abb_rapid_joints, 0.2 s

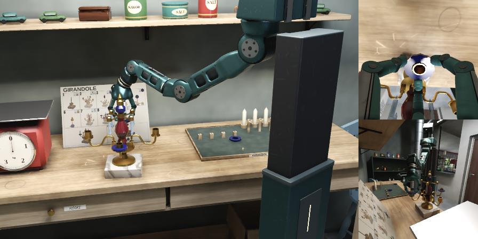R joints -15 50 59 14 -72 161, 660 188 182, -1 1 -100, -82 -57 0, 49, tips 0 -32 152, 29 17 152, -29 17 152. Torso joints 775. Base. Camera -774 999 761, 74 -58 -34, -62 -78 -1
MoveAbsJ [-15.5,50.3,59.1,13.6,-71.6,161.3], vmax, fine, tool0;
g_MoveTo 49.3;
Set_thumb [0.0,-31.7,152.4];
Set_index [29.2,16.9,152.3];
Set_middle [-29.0,16.7,151.9];
Set_torso [775.4];
Set_base [0.0,0.0,0.0];

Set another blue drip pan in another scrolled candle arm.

MoveAbsJ [-15.5,49.8,58.9,13.6,-70.9,161.2], vmax, fine, tool0;
g_MoveTo 34.3;
Set_thumb [1.0,-19.6,148.4];
Set_index [11.3,5.9,144.6];
Set_middle [-12.0,12.7,146.5];
